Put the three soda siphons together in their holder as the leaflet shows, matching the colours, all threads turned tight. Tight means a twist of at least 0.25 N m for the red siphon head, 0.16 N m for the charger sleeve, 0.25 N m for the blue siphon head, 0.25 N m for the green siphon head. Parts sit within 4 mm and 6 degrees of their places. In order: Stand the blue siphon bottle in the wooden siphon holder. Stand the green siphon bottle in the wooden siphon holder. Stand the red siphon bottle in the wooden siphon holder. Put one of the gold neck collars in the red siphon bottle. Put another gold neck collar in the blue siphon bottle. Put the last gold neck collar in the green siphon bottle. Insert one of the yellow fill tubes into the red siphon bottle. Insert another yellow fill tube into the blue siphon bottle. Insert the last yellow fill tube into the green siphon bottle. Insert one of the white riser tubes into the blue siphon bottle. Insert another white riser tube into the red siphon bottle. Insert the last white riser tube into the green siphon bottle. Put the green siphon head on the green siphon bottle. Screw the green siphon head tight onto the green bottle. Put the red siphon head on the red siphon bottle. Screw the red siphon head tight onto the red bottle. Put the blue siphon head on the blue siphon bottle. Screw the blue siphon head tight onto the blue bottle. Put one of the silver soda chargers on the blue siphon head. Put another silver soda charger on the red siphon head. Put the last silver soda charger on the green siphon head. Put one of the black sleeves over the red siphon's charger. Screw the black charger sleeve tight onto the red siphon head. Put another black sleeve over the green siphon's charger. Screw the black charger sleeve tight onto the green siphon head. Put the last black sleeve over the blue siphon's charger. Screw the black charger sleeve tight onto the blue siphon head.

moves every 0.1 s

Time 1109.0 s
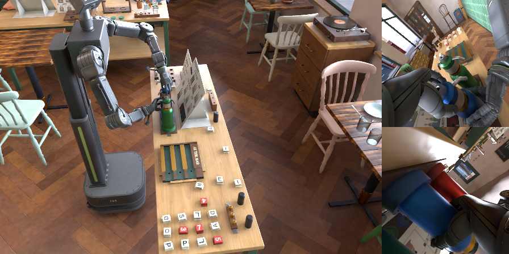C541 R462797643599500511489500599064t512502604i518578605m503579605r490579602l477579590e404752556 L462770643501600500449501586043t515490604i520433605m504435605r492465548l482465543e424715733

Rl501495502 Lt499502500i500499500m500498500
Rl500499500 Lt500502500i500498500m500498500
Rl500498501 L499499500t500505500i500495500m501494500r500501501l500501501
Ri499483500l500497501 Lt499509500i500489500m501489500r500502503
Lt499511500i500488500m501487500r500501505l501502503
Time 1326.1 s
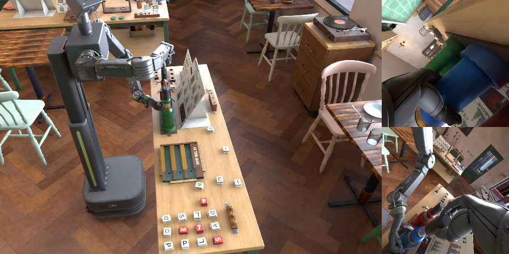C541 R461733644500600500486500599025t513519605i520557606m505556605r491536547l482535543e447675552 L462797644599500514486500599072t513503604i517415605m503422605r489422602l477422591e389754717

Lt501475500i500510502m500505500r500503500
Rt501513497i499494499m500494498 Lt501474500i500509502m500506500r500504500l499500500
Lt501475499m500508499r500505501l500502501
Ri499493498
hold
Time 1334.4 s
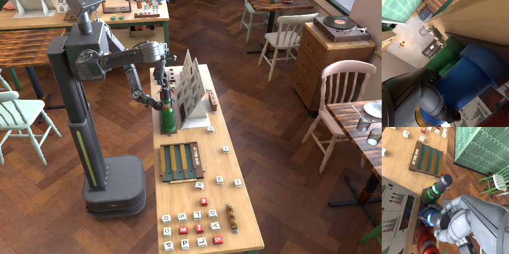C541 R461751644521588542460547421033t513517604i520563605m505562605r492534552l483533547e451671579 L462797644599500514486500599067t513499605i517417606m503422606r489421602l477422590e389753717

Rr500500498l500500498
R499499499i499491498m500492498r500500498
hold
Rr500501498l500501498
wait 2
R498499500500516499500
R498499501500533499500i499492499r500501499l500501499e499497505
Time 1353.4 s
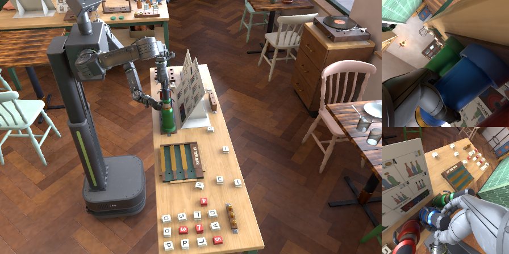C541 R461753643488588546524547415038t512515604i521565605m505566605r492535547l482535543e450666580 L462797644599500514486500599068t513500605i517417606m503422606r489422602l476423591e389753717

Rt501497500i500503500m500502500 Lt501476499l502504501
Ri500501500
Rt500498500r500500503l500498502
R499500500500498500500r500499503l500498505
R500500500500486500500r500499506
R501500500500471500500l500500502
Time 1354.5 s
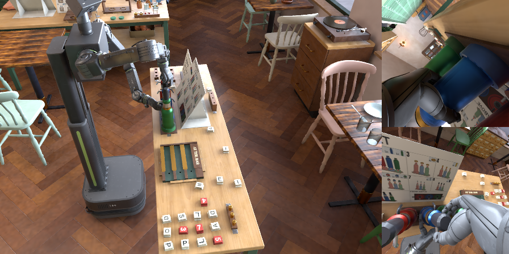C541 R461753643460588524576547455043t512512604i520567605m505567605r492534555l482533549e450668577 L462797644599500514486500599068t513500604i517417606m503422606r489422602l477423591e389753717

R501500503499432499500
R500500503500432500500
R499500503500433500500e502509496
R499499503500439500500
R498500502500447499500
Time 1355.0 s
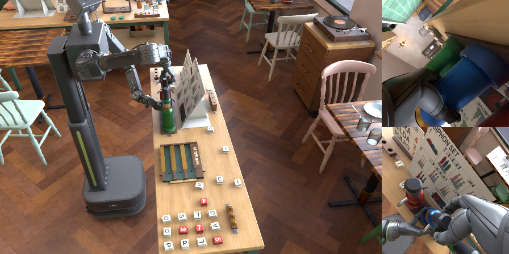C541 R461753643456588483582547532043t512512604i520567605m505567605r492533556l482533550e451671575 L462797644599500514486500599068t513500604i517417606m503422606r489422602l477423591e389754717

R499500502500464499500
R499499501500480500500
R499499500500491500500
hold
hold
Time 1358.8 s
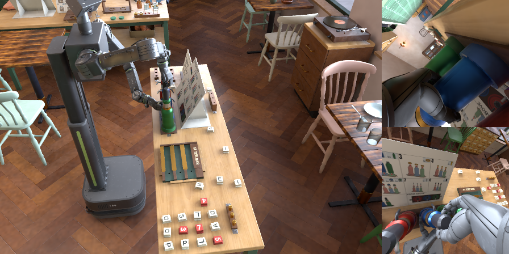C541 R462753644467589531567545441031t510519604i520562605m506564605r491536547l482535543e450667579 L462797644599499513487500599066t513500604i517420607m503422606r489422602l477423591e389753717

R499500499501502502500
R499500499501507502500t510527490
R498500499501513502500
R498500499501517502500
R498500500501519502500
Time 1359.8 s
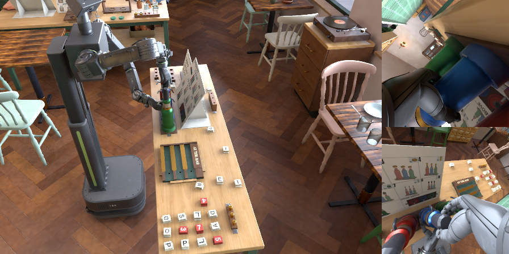C541 R462753644475589537552545428031t511519604i520562605m506564605r491536547l482535543e450667579 L462797644599499513487500599066t513500604i517420607m503422606r489422602l477423591e389753717

hold
Rt506514497i499493499m499491498 Lt500483500i500502501m500505500r500503500l501503501
Rt499500500i500499500m500499500 Lt500501500i500501500m500501500r500500501l500499500
Rt500499500i500501500m500501500 Li500500501m500499500r500499500
Rt501499500i500502500m500502500 Lt500501500i500501500m500498500r500498500l500498499
Rt501499500i500502500m500503500 Lt500500501i500499500m500497500r500497500l500498499
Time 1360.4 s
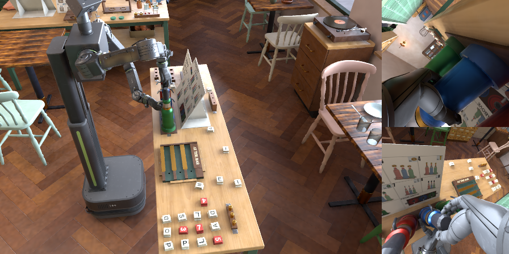C541 R461753644474589538551546428036t510516604i521564605m506565605r491536547l482535543e450668579 L462797644599500514486500599071t512503604i517418606m503421606r489421603l477422591e389753717

Rt501498500i500503500m500503500 Lt500501500i500498499m500497500r500497500l500497499
Rt502493500i499506500m500505500r500500501l500498502 Lt501506499i500496499m500493500r500494500l501494497
Ri499505500m500502500r500498505l500499502 Lt501505500i501495499l501494497
Rt501496500i499501500l500498505 Lt500503500i501496499l500494497
Rt501499500i500499500r500499503l500499503 Li501498499l499493496
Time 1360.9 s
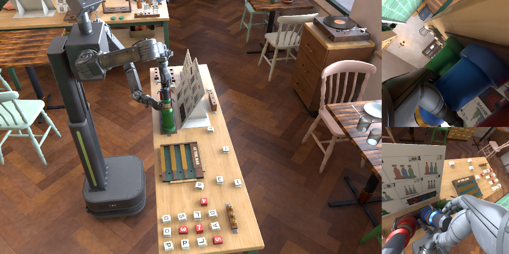C541 R462753644473588538551547427047t512510604i520569605m506569605r491534551l481534545e450668579 L462797644599500514486500599080t513509604i517413605m503414606r489414603l478417588e389753717

R499493499i500499500r500500502 L493499499r501499499l499497498
R499483499r500500502l501500501 L483499497
R498470499e494482495 L471499495i500497499
R498459499500499500500r500500502l501500501e489469496 L460500494
R495455492500495500500r500500502l500500501e485463489 L458499493i500497499l499498499
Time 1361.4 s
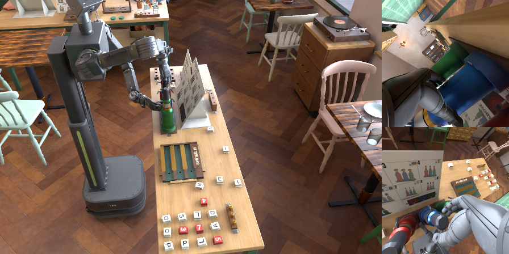C541 R462746644474588538551547428046t512510604i520569605m506569605r491534554l482533548e449663577 L455797643599500514486500599080t513508604i518412605m503413606r490413602l477416588e386754718

R492455479500488500500l500500501e484466475 L461500494i500501500
R489461464500479500500l500500501e483474458 L466499495i500502501
R486467451500472500500l500500501 L469497495
R484472443500467500500 L466496494
R482474440500465500500e474493432 L461493493
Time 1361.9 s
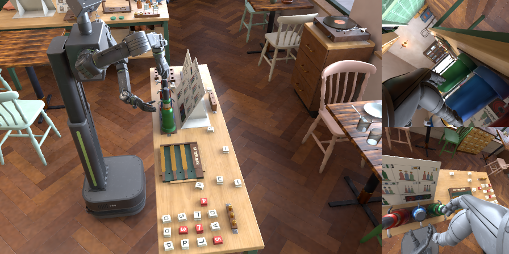C541 R458731630465589530569546444046t513510604i520569605m506569605r492534555l482533550e442652561 L441796641599500514486500599080t513508604i518413605m503413606r490413602l477415588e379756720

R481476440499465500500e467490436 L455493493
R481477443499466500500e464493440 L453492493
R482480450499470500500e466500447 L456493494
R486484460499476501500e473505457 L464494495
R490490472499483501500 L474496497
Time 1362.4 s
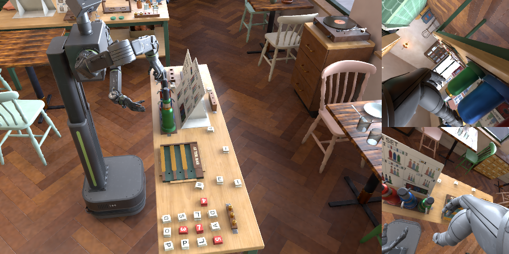C541 R450722608456589513586546477046t513510604i520569605m506569605r491534555l482533550e429651538 L424794638599500514486500599080t513508604i518413605m503413606r490413602l477415588e370756721

hold
hold
hold
hold
hold
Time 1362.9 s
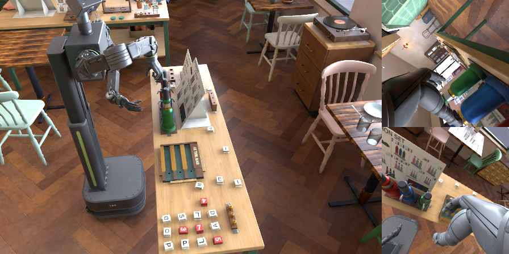C541 R449721604454588508587547484046t513510604i520569605m506569605r492534555l482533550e426652534 L421793638599500514486500599080t513508604i518413605m503413606r490413602l477415588e369756721

hold
L500501490
R499499500 L502503478
L505505463
L506507452
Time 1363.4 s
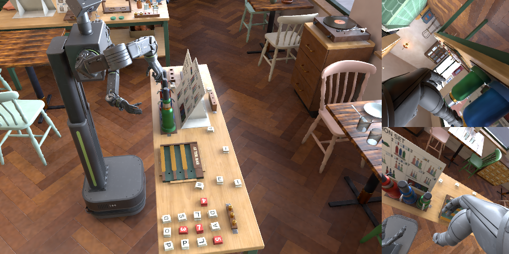C541 R449721604454588508587547484046t513510604i520569605m506569605r492534555l482533550e426652534 L422795631599499514486500599080t513508604i518413605m503413606r490413602l477415588e369759716

L508507445
L510507446
L519505461
L527503478
L535501493e523499491
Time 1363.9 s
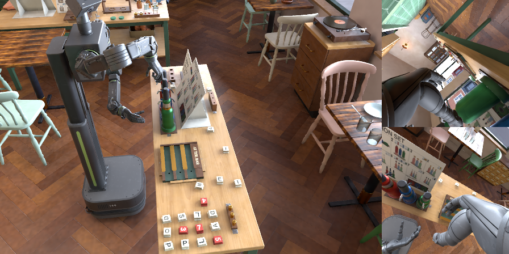C541 R449721604454588508587547484046t513510604i520569605m506569605r492534555l482533550e426652534 L429797614599499514486500599080t513508604i518413605m503413606r490413602l477415588e372764699

L538500501
L540499506
L539499506
L534499506
L528499505
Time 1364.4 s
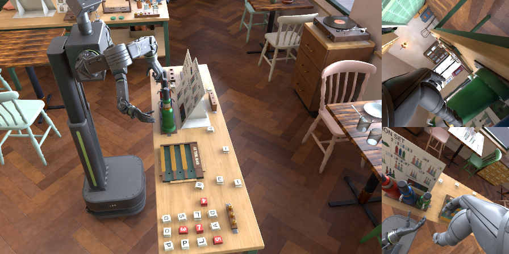C541 R449721604454588508587547484046t513510604i520569605m506569605r492534555l482533550e426652534 L444797616599500514486500599080t513508604i518413605m503413606r490413602l477415588e381763698

L519499504
hold
hold
hold
hold
L507500502i500501500
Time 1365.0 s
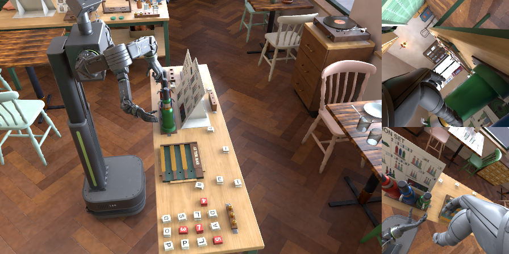C541 R449721604454588508587547484046t513510604i520569605m506569605r491534555l482533550e426652534 L448797616599500514486500599080t513508604i518413605m503413606r490413602l477415588e383762698

L515500504500501500500
L523500505m500501500
L527500505
L528499505
L528499505
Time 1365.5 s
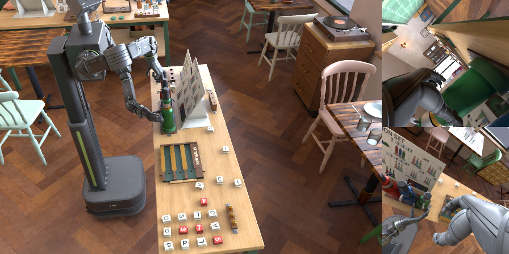C541 R449721604454588508587547484046t513510604i520569605m506569605r491534555l482533550e426652534 L456797618599500513487500599080t513508604i518414605m503414606r490413602l477415588e388761698

L526499505
L523499504
L516499503
hold
hold
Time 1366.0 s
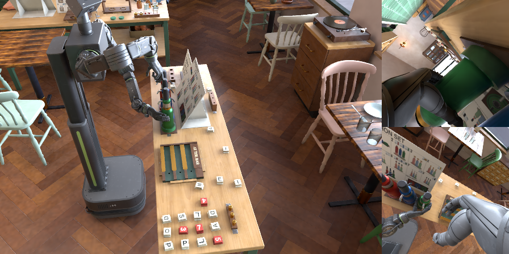C541 R449721604454588508587547484046t513510604i520569605m506569605r491534555l482533550e426652534 L464797619599500513487500599080t513508604i518414605m503414606r490413602l477415588e392759697

Lt500496500i500504500m500502499r500504500l500503501
Lt500494500i500506500m500504499r500506500l500504502
Lt500494500i500505500m500505500r500506500l500505502
Lt500495500i500505500m500506500r500506500l500501500
Lt500494500i500506500m500506500r500506500
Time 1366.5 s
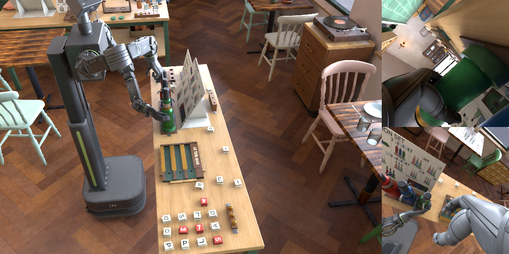C541 R449721604454588509587547484046t513510604i520569605m506569605r492534555l482533550e426652534 L465797619599500513487500599069t513502604i518421605m503420605r490420602l477421590e392759697

Lt500499500i500501500m500505500r500506500
Lt500494501i500502500m500501500r500501501l500502501
Lt500484501i500507501m500502500r500502501
Lt501475500i500512501m500505500r500503500
Lt501473499i500513501m500507500r500503500
hold
Li499514500r500504500
hold
L499499501500503500500
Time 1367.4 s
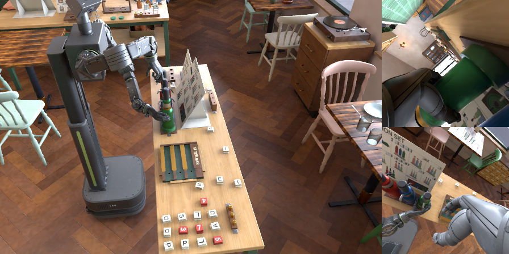C541 R449721604454588508587547484046t513510604i520569605m506569605r492534555l482533550e426652534 L465797619599500513487500599065t513500604i517422605m503422605r490422602l477422590e392759697

L499499502500506500500
L499499502500509500500
L499500503500511500500
L499500503500511500500
L500500502500509500500
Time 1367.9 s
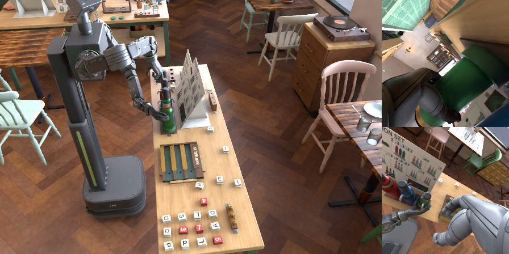C541 R449721604454588508587547484046t513510604i520569605m506569605r491534555l482533550e426652534 L464797619600500503497499600065t513500604i517422605m503422605r490422602l477422591e395757701

L500500502499507500500
hold
hold
hold
L499500501500500500500
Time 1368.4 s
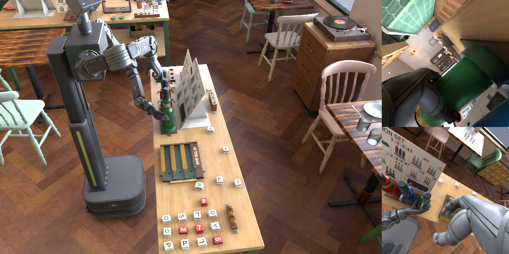C541 R449721604454588509587547484046t513510604i520569605m506569605r491534555l482533550e426652534 L465797619600500497503500600065t513500604i517422605m503422605r490422602l477422591e397756702

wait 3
Lt500481500i500510501m501505500r500503500
Lt500494500i500503500m500502500r500501500l500501500
Lt500501500i500499500m500499500r500499500l500499500
Lt500501500i500499500m500499500r500499500
Lt500501500i500498500m500498500r500498500l500498499
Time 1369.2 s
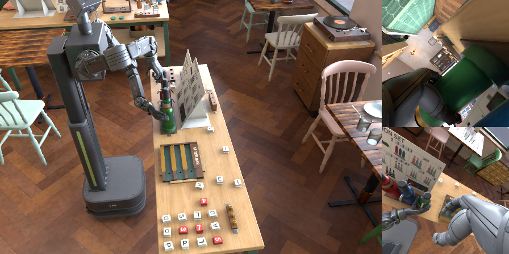C541 R449721604454588508587547484046t513510604i520569605m506569605r491534555l482533550e426652534 L465797619600500497503500600070t513503604i517420605m503420605r489420602l476421590e397756702

Lt500502500i500498500m500497500r500497500l500497499
Lt500505500i500495500m500494500r500493500l501496498
Lt500505500i500495500m500494500r500493500l500492496
Li500496500r500496500l500493496
L499499500
L497499500l500499500
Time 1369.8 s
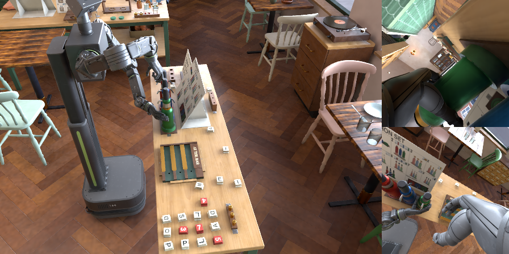C541 R449721604454588508587547484046t513510604i520569605m506569605r492534555l482533550e426652534 L465797619600500497503500600080t513508604i517413605m503414605r489413602l477414587e397756702

L488499500
L476499500499499500500m501500500
L463499497499494499500
L455498494499489499500e468514492
L449497491500487499500e464516488
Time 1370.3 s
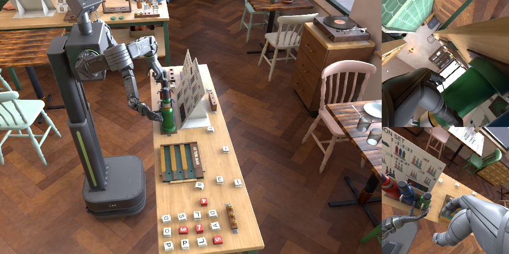C541 R449721604454588508587547484046t513510604i520569605m506569605r492534555l482533550e426652534 L453797618600500504496501600080t513508604i517414605m504413605r489413602l477414587e390759703

L445495489500488500500
L442493489500492500500
L442491491500495500500
L449491494
L459492495
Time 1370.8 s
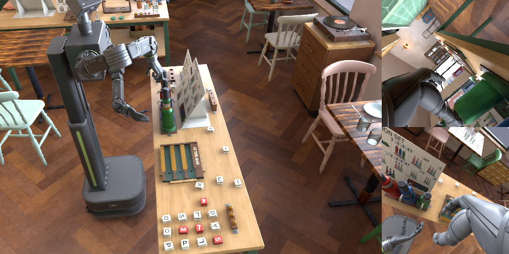C541 R449721604454588509587547484046t513510604i520569605m506569605r491534555l482533550e426652534 L432794615599500513487500599080t513508604i517414605m504413605r489413602l477414587e376763700

L473495497
hold
hold
hold
hold
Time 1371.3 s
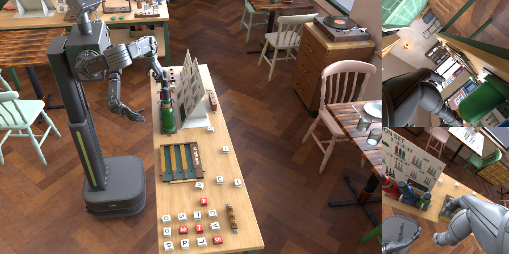C541 R449721604454588508587547484046t513510604i520569605m506569605r491534555l482533550e426652534 L427794614599500513487500599080t513508604i517414605m504413605r489413602l477414587e372764700

hold
hold
hold
hold
hold
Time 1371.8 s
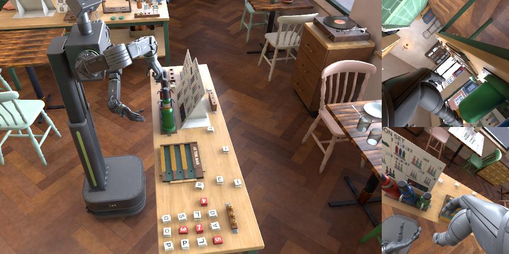C541 R449721604454588508587547484046t513510604i520569605m506569605r492534555l482533550e426652534 L427794614599500513487500599080t513508604i517414605m504413605r489413602l477414587e372764700

done
